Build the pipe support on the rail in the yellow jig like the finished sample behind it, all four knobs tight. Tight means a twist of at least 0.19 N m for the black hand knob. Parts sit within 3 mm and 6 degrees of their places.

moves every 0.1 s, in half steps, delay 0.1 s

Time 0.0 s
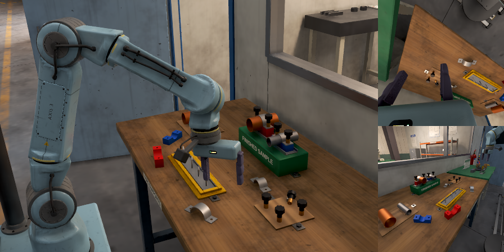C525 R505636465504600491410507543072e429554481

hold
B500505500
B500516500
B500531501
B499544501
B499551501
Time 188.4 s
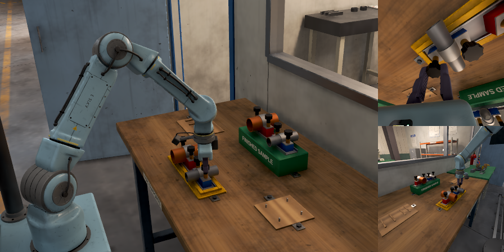C525 R505678553500600501500499600024e443575540

R509498494500614500500
R508498492500612500500
R506498490500612500500
R503496489499610498500
R501496489499614498500
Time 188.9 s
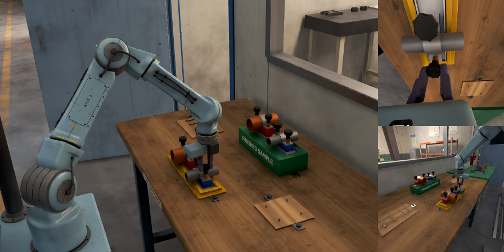C525 R507679551500600501592500539024e439582553

R499496488500614500500
R497496488500610500500e483542548
R495496489499614498500
R494496491499612498500
R492496492500610500500
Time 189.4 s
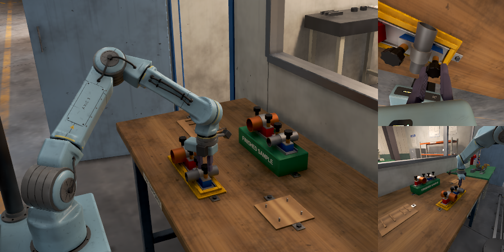C525 R507679548500600501583500445024e435593565

R488496495500612500500
R487496497500612500500
R487496499500612500500
R488496501499612498500
R488496503499608498500
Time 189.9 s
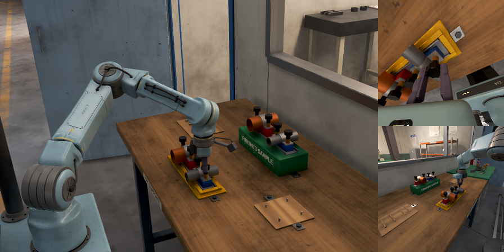C525 R504679547500600501481501402024e431607576

R491496504500592500500
R495496503500568500500e493552522
R496494501499538498500
R498494501
hold
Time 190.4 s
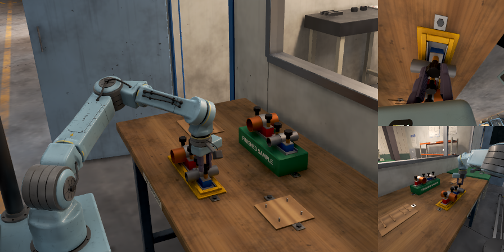C525 R502679548500600501427500432024e429621583

hold
R501496496500474500512
R502496491500444500500
R505496488500416500500
R512500489500396500500
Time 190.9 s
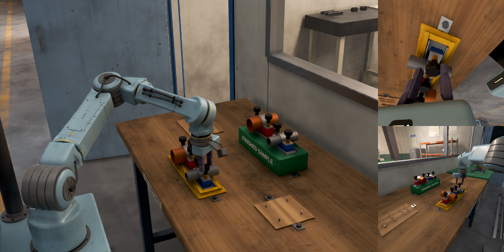C525 R502678547500600501449501414037e429617581

R514500492500390500500e516444467
R516500498500388500500
R517502504500388500500
R516500506500388500500
R513500511500388500500
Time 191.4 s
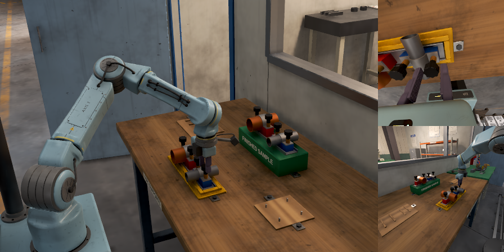C525 R507678546500600501550501413037e433602572

R510500514500388500500
R508500514500388500500
R506500515500388500500e511464464
R502500516500388500500
R496500517498388501500
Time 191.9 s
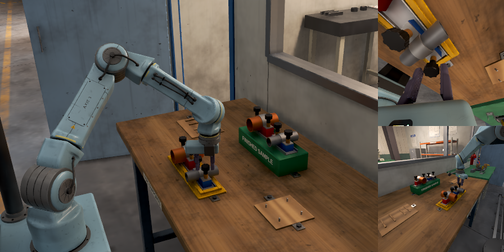C525 R509678550500600501600500503037e438589560

R493498514498390501500
R491500515500390500500
R488500511500388500500
R484500508500390500500
R483500506500388500500e507476463
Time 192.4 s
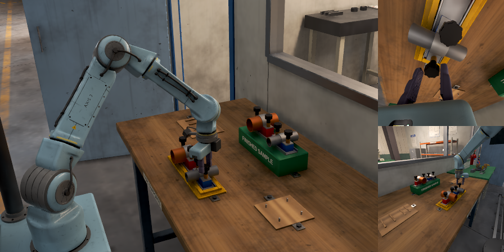C525 R506678554501600501545499589037e441580549

R484500502500388500500
R483500498498390501500
R484500494498388501500
R486500493500388500500
R487502489500388500500
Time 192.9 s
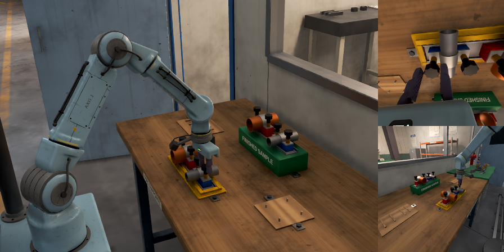C525 R502678554500600501443500582037e443573537

R490500486500390500500
R492500486500388500500e512488460
R495500483500386500500e515492461
R500500484500386500500e519494460
R506500484500388500500
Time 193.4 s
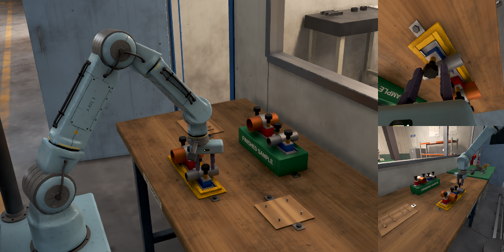C525 R500678550500600501400500501037e448570525

R509500487500392500500
R511500493500410500500
R509500496500432500500
R506500498500464500500
hold
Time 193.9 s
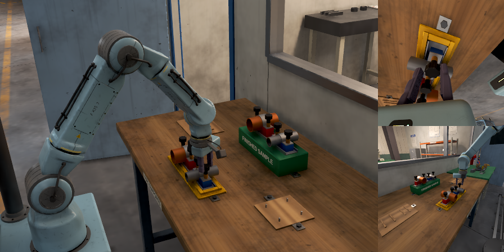C525 R502678547501600501440501420037e453570516

hold
hold
R499500502500528500481
R497500505500556500500
R494500510500582500500
